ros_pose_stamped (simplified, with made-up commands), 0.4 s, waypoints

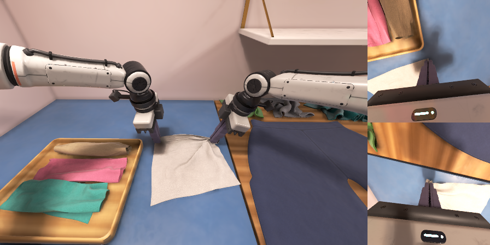R 594 -42 24, 19 33 -92, -97 -10 -24, 3. L 559 167 28, 23 -4 -97, 97 10 23, 2. Base. Head 8 36. Camera 157 12 407, 80 11 -59, 14 -99 0
right_pose: {position: {x: 0.5937, y: -0.0420, z: 0.0238}, orientation: {x: -0.741, y: 0.643, z: 0.036, w: 0.191}}
right_gripper: {position: 0.0028}
left_pose: {position: {x: 0.5594, y: 0.1671, z: 0.0283}, orientation: {x: 0.667, y: 0.735, z: 0.065, w: 0.100}}
left_gripper: {position: 0.0020}
base: {forward: 0.0000, left: 0.0000, turn_left: 0.000}
head: {pan: 0.138, tilt: 0.627}

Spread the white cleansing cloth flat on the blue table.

right_pose: {position: {x: 0.6134, y: -0.0381, z: 0.0208}, orientation: {x: -0.747, y: 0.644, z: 0.078, w: 0.143}}
right_gripper: {position: 0.0035}
left_pose: {position: {x: 0.5709, y: 0.1726, z: 0.0220}, orientation: {x: 0.673, y: 0.738, z: 0.012, w: 0.047}}
left_gripper: {position: 0.0030}
head: {pan: 0.137, tilt: 0.627}
